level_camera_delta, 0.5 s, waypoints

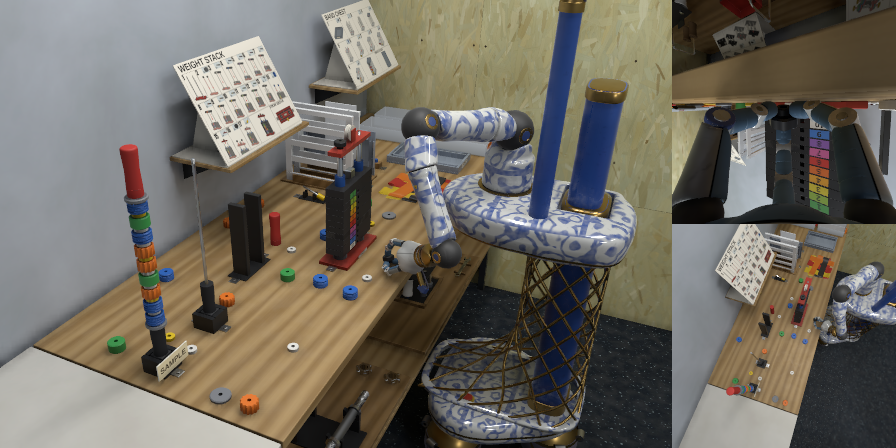R 153 936 1572, -49 50 72, -85 -44 -27, 17, tips 0 -17 144, 14 7 144, -15 8 145. Base. Camera 955, 0 46 89, 100 0 0

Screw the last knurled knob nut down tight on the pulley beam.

R500499500500500500507t500497500i503502500m497502500 B500500500
